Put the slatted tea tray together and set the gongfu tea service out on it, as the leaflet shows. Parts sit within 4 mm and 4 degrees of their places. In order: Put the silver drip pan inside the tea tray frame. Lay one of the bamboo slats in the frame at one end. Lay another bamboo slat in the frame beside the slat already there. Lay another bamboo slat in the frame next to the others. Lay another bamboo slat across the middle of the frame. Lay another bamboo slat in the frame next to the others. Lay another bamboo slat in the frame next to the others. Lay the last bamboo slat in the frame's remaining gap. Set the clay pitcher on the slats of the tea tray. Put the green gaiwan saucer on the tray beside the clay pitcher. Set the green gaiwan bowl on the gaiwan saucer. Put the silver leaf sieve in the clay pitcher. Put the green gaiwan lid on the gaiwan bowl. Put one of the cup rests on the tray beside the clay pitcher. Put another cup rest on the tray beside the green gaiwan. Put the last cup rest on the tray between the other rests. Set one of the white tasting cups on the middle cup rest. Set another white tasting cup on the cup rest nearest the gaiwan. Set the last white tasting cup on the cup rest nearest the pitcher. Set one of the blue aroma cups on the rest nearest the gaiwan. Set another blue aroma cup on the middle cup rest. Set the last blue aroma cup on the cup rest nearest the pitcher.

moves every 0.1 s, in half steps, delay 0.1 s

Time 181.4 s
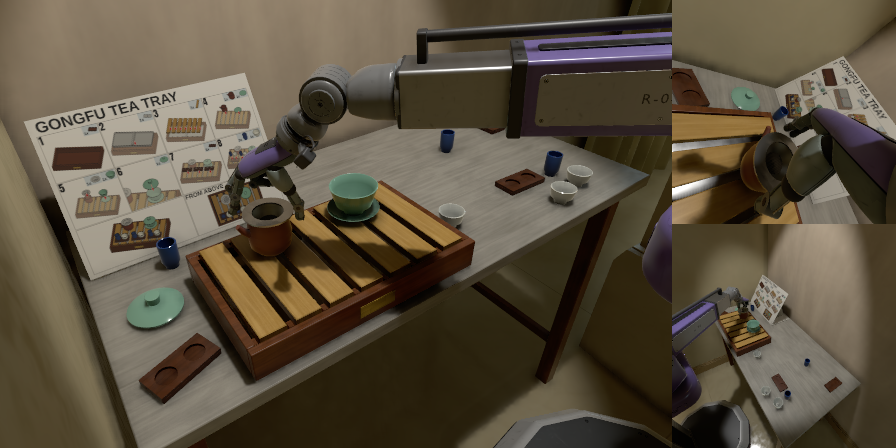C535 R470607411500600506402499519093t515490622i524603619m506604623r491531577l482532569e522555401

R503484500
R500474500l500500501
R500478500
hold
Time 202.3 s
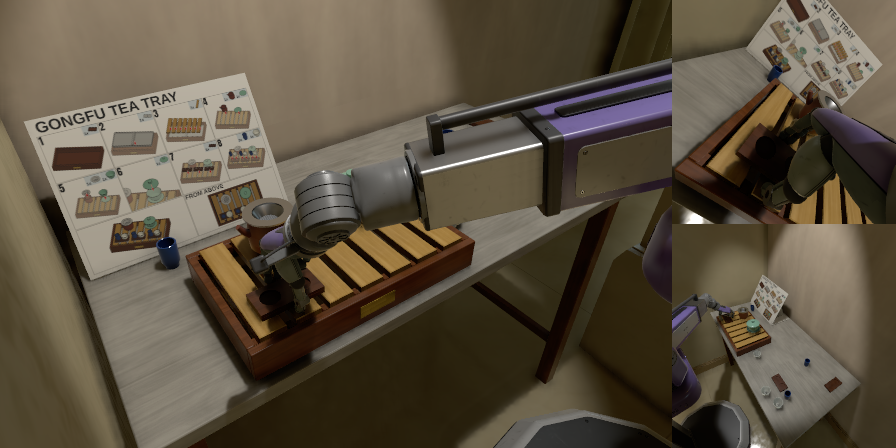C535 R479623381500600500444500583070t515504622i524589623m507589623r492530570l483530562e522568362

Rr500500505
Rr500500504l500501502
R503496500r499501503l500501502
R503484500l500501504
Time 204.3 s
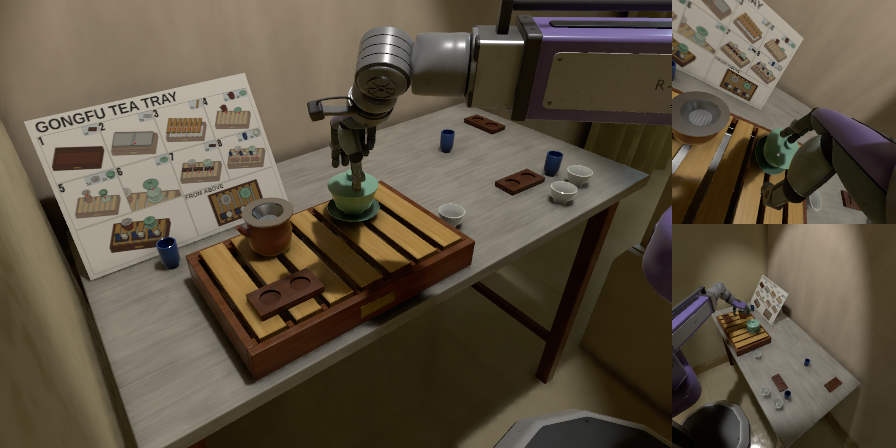C535 R506594421500600499473501596070t515505622i524590623m507590623r491531578l482532570e541544391

R566504598503522500500
R566502598501524498500
R566502596500524500500
R566502596502524501500
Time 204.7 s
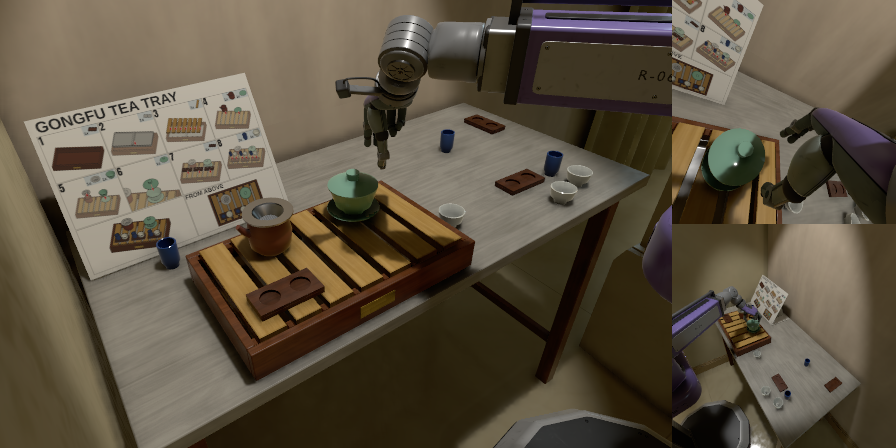C535 R519595441501600499490501599070t515505622i524590623m507590623r491531578l482532570e549544405

R566504598503522500500
R564502597501522498500
R566502598501524498500
R567502597501524498500
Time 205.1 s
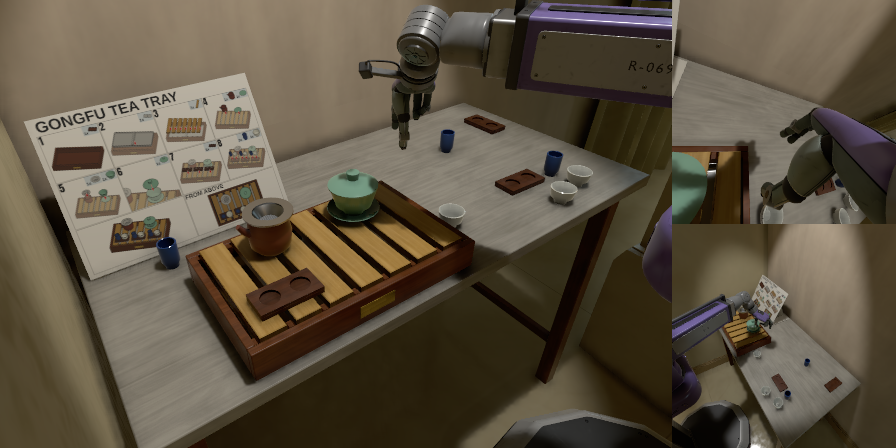C535 R532596461500600499506501600070t515505622i524590623m507590623r491531578l482532570e556545421

R567502597503524500500
R566502598503524500500
R566502598501524498500
R566502598501524498500
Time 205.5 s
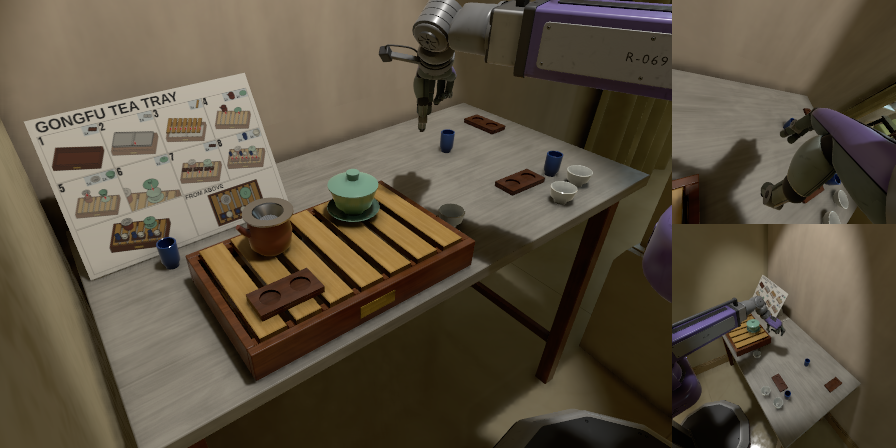C535 R546596481500600499522501597070t515505622i524590623m507590623r491531578l482532570e562545437

R566502598501524498500
R566502598503524500500
R564502597503522500500
R564502597501522498500
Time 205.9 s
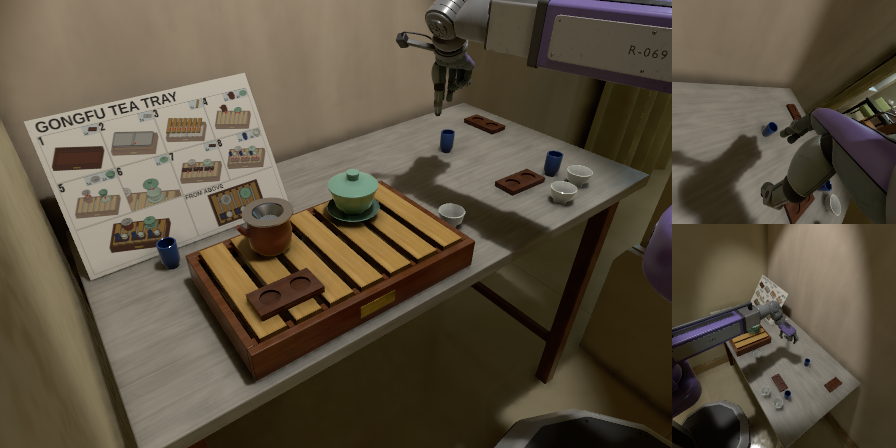C535 R559597501500600499539501592070t515505622i524590623m507590623r491531578l482532570e568546455

R564504597501524498500
R564504597501524498500
R566502596503522500500
R566502596503522500500
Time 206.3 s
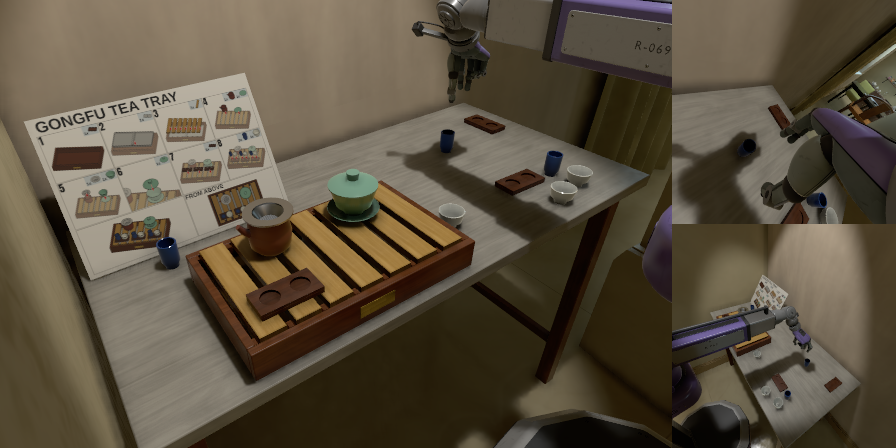C535 R572598520500600499553501585070t515505622i524590623m507590623r491531578l482532570e574547474

R566502596501524498500
R564502597501524498500
R564502597503524500500
R564502597503522500500
